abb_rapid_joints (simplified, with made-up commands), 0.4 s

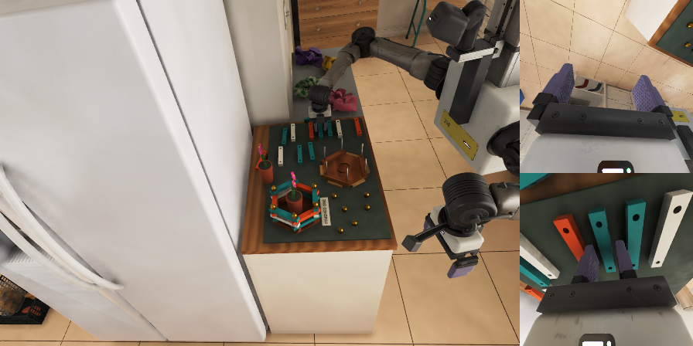R joints 100 66 -115 108 -91 74 -37, 470 -382 40, 0 0 -100, -98 20 0, 30. L joints -12 121 23 97 121 -94 18, 429 475 347, 0 0 -100, 0 -100 0, 94. Torso joints 529. Base. Camera 778 807 1036, 1 -70 -71, -98 15 -15
T_ROB_R: MoveAbsJ [99.7,66.3,-114.5,108.4,-90.9,74.0,-36.9], v10, fine, tool0;
T_ROB_R: g_MoveTo 30.3;
T_ROB_L: MoveAbsJ [-12.4,121.5,23.1,96.6,121.5,-94.0,17.6], v10, fine, tool0;
T_ROB_L: g_MoveTo 94.0;
Set_torso [528.5];
Set_base [0.0,0.0,0.0];

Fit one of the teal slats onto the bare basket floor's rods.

T_ROB_R: MoveAbsJ [98.5,66.1,-114.7,108.1,-91.8,72.8,-36.8], v30, fine, tool0;
